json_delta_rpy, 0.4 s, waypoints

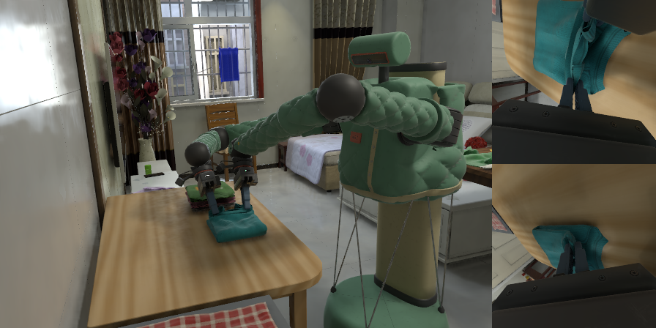R 778 -71 48, 4 58 -81, -24 -78 -57, 6. L 673 -44 48, 26 52 -81, -18 -80 -57, 6. Camera 1297 999 493, -50 -83 -24, -85 53 -5

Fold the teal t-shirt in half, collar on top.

{"right": {"position": {"x": -0.1, "y": 1.3, "z": -0.9}}, "left": {"position": {"x": 0.1, "y": 1.4, "z": -0.7}, "grip": 0.06}}
